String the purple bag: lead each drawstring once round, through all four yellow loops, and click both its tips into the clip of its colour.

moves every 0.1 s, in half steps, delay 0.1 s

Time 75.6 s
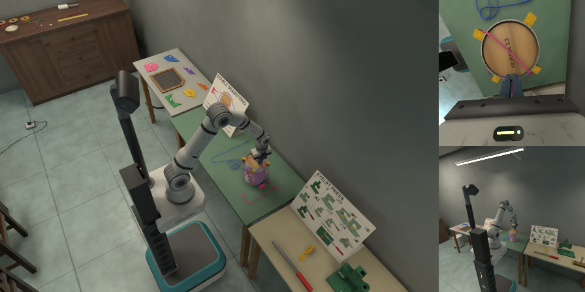C549 R555876546501600500590500543003e498749517

R457524533500458500500
R472534522500474500515
R487526511502488501511
hold
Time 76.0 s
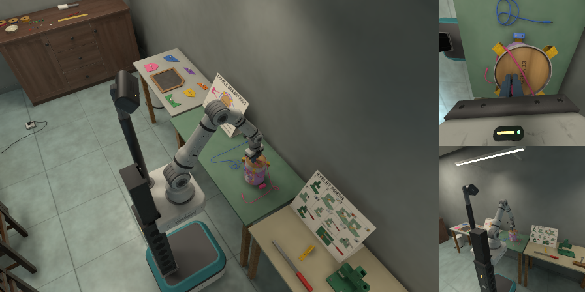C549 R547882552501600500576500565003e496750522

hold
R500498497500500500500
hold
R500500500
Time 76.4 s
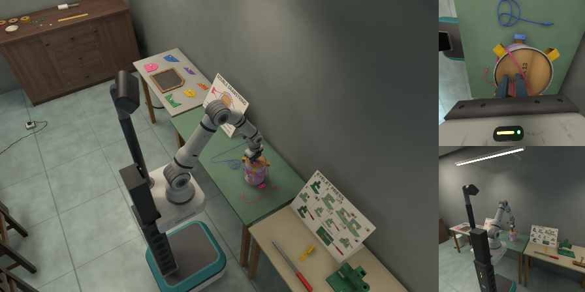C549 R547882552500600500575499566014e497750522

hold
hold
R501486498497512498500
R501474498495528497505
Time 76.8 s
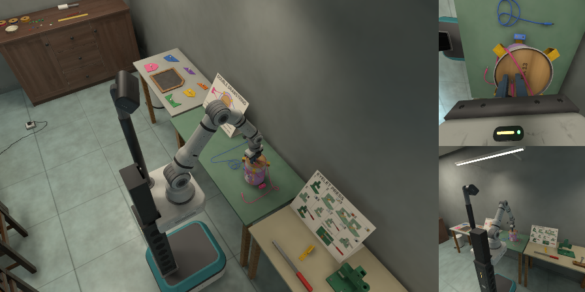C549 R547882552500600500575500566014e497750522

R501476498489552495500
R502490497483574493500
R505498496477588494500
R506500495476594495500
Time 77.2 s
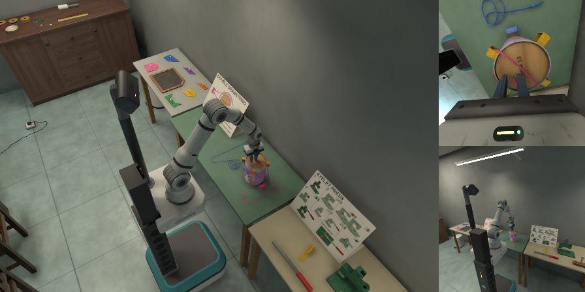C549 R547879551503599490595500530019e495749523

R505498493476596500500
R503498492478598504500
R503498495477598508500
R503498495479596512500
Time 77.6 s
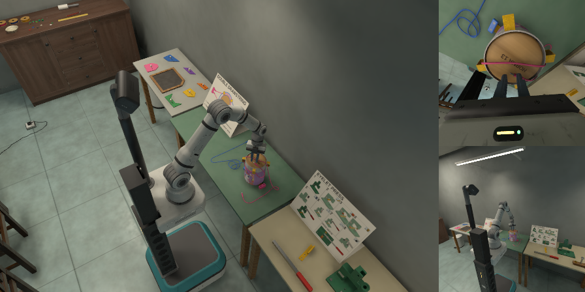C549 R548878550490596475593500463019e499754528

R502500494481594516500
R502500494485594518500
R502498494488596521500
R503498495492596521500
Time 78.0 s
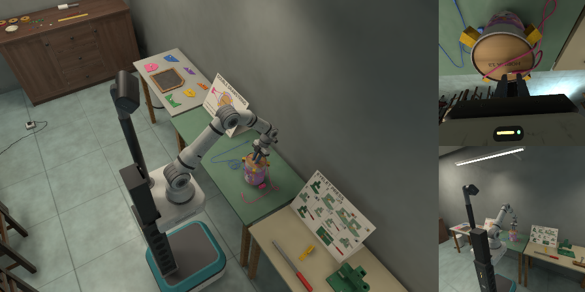C549 R549878549463590479549500413019e508763528

R503498495495596524500
R503498495500594524500
R503498495504594525500
R502496497508596523500
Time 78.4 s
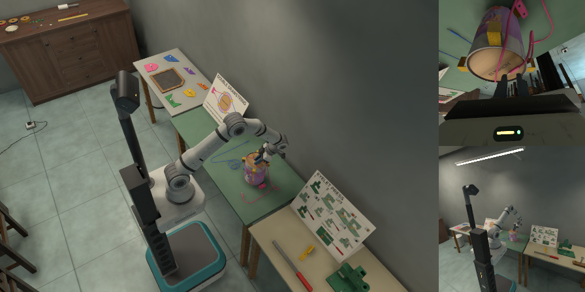C549 R549878549443582509484500401019e517768519

R502496497512596521500
R505496496514588518500
R505498496509556511500
R501500498504522505500
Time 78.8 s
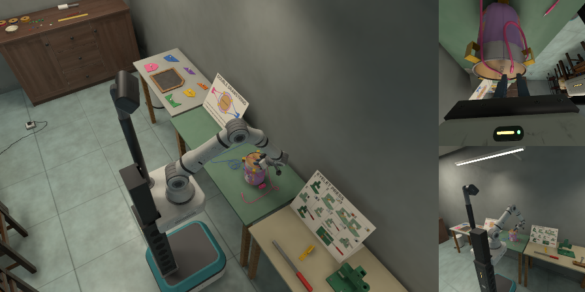C549 R550877548452571551428500431019e519765507

hold
R500500500501500498500
hold
hold
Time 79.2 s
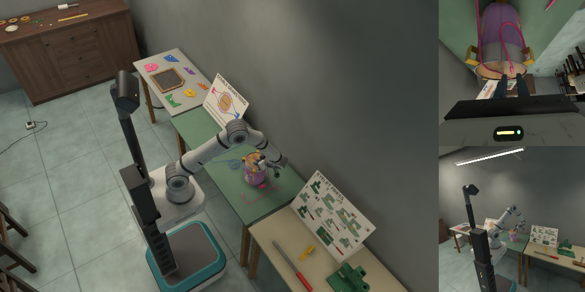C549 R551877548453571553425500434019e519765505

R500508500500504500503
R500516497499510502500
R498518496
R500514497500504500495
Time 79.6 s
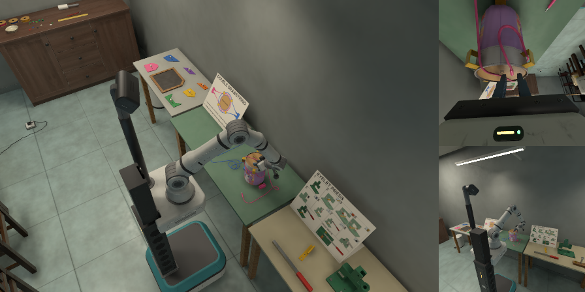C549 R551879547455571555422500437022e519765504

R500508500
R500504500
hold
R500500500500500500483
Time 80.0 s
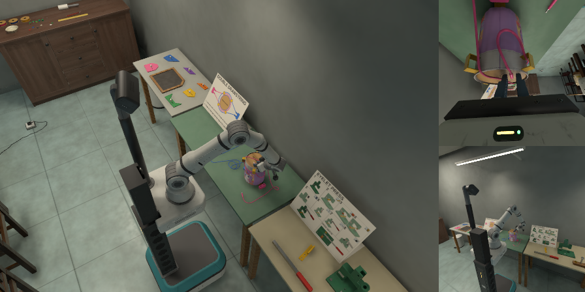C549 R550881547456571555422500438017e520766504

hold
R500500500
hold
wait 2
R502476497488472489500
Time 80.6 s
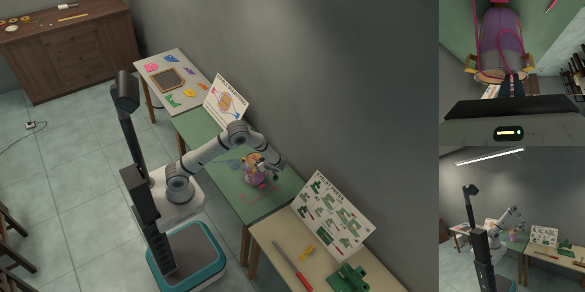C549 R551881547456571555422500438007e520766504

R507454490479444478500
R509450487474428467500
R510466483477426467500
R515478479481426465500
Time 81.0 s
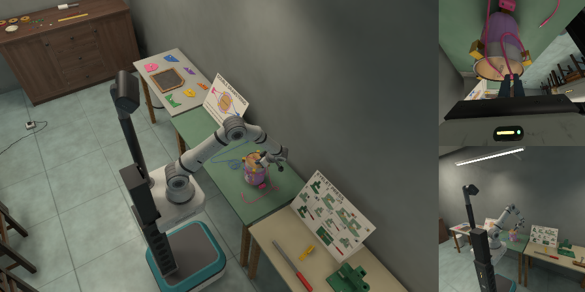C549 R552874546452582533445501417007e515761509

R517488480487426464500
R515496479493424461500
R516500477499424460500
R516500477503426461500
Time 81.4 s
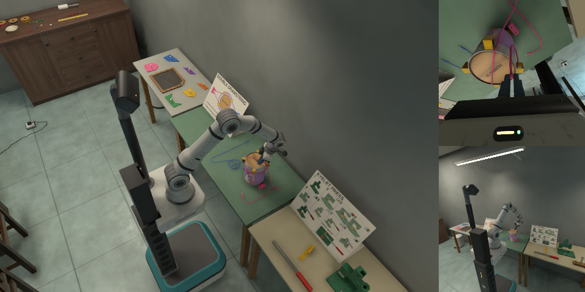C549 R555871542467594502495501400007e508756514

R516500477508426461500
R515500479514426463500
R518500478517428466500
R517500480522430469500
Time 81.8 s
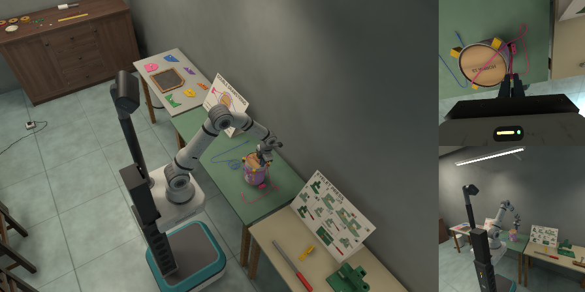C549 R558872537494600498546501411007e499749513

R514502480524432473500
R513506482525438479500
R512510484523444482500
R509516487524446487500
